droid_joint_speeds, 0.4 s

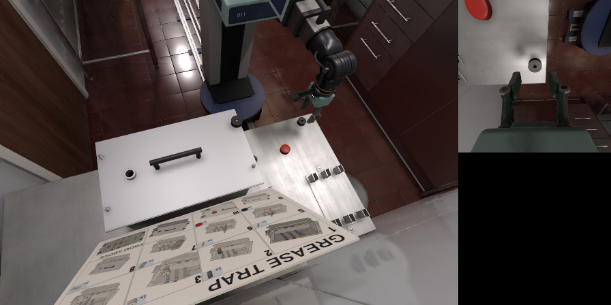R joints -6 84 35 35 0 -84 96, 574 50 68, 0 0 -100, -100 1 0, 52. Torso joints 589. Camera 931 -418 767, -38 19 -91, 32 95 6

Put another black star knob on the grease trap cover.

[0.00, -0.08, 0.002, 0.002, 0.00, 0.08, 0.00, 0.46, 0.000]
